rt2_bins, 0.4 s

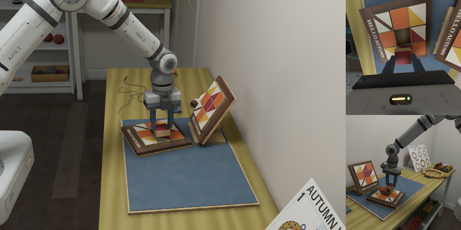R 552 300 94, 0 0 -100, 96 29 0, 45. Base. Camera 533 -905 780, 4 88 -47, 100 -2 4

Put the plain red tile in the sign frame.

0 120 160 117 128 129 143 170 128 128 128
